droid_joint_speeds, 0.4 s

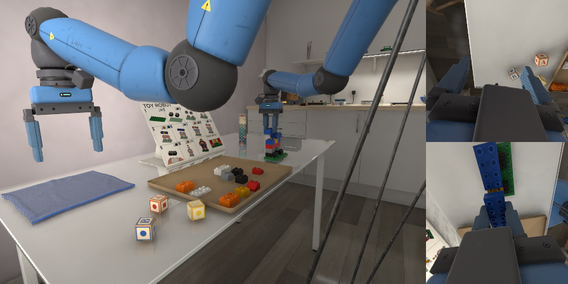R joints 25 25 76 0 -102 59, 542 -425 131, 0 1 -100, -99 -12 0, 30. L joints 20 19 96 0 -115 -20, 509 372 183, 0 0 -100, 0 -100 0, 94. Torso joints 714. Base. Camera -17 484 276, 70 -69 -19, -70 -71 -3

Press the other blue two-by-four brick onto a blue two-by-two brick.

[0.01, -0.01, -0.14, 0.00, 0.15, -0.01, 0.99, 0.00, 0.00, 0.00, 0.00, 0.00, 0.00, 0.00, 0.000, 0.000, 0.000, 0.000]
